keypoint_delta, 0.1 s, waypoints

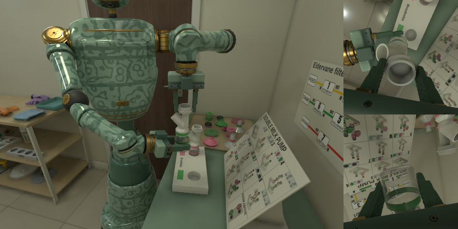R 44 362 556, 91 21 35, -36 1 93, 51. L 46 219 549, 1 100 1, 100 -1 1, 49. Base. Camera 1366, 0 40 91, 100 0 0

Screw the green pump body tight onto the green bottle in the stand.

R500499500496504508504503490 L499500499489501483513501514 B500500499
